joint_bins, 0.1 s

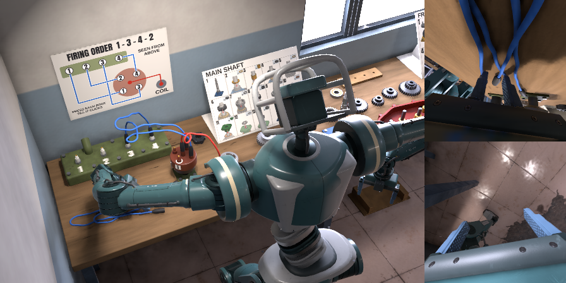R joints 48 101 -115 124 -135 35 -90, 137 -431 695, 0 0 -100, -70 -71 0, 110. L joints 74 69 -108 72 133 -76 56, 379 395 773, -24 -59 -77, 93 -36 -2, 29. Torso joints 361. Base. Camera -785 543 2211, 67 -24 -70, -37 -93 -3

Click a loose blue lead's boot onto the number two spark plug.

128 129 128 129 129 128 127 255 138 129 115 135 132 133 130 61 127 128 128 128
